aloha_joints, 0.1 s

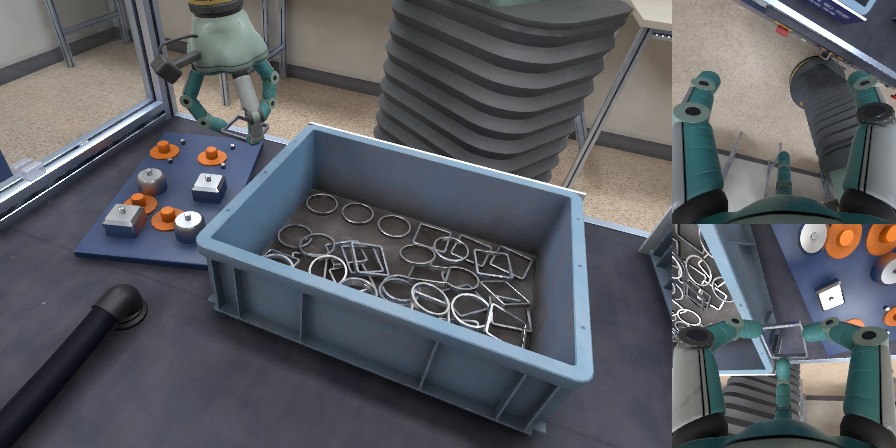R joints 58 130 -85 111 -90 75 -40, 103 -610 150, 7 12 -99, -99 11 -5, 49, tips 0 -35 137, 26 15 134, -29 15 136. L joints 120 25 -94 89 -105 123 -68, 481 108 378, 0 0 -100, 0 -100 0, 142, tips 0 82 147, 71 -41 147, -71 -41 147. Torso joints 382. Base. Camera 596 -815 443, -60 46 -65, 55 83 7
[2.099, 0.438, -1.645, 1.546, -1.840, 2.149, -1.185, 1.00, 0.000, 0.082, 0.147, 0.071, -0.041, 0.147, -0.071, -0.041, 0.147, 1.016, 2.273, -1.491, 1.933, -1.565, 1.304, -0.699, 0.35, 0.000, -0.035, 0.137, 0.026, 0.015, 0.134, -0.029, 0.015, 0.136, 0.382, 0.000, 0.000, 0.000]

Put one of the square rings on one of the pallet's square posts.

[2.098, 0.438, -1.645, 1.547, -1.840, 2.148, -1.185, 1.00, 0.000, 0.082, 0.147, 0.071, -0.041, 0.147, -0.071, -0.041, 0.147, 1.076, 2.270, -1.654, 1.788, -1.504, 1.268, -1.059, 0.24, 0.000, -0.015, 0.127, 0.013, 0.003, 0.128, -0.009, 0.001, 0.123, 0.382, 0.000, 0.000, 0.000]
